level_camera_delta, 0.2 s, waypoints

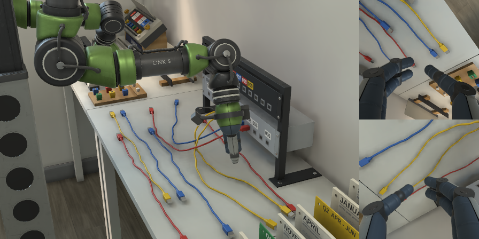R 112 584 1021, 14 96 23, -1 -23 97, 18, tips 0 -18 146, 12 17 147, -12 17 147. L -215 576 1494, 24 96 14, -85 14 50, 18, tips 0 18 146, 12 -17 146, -12 -17 147. Base. Camera 1527, -1 43 90, 100 3 0

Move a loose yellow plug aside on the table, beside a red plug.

R512510505491516495501t500500500i500500500m500501500 L500500500500500500499t500501500i500500500m500500500 B500500500
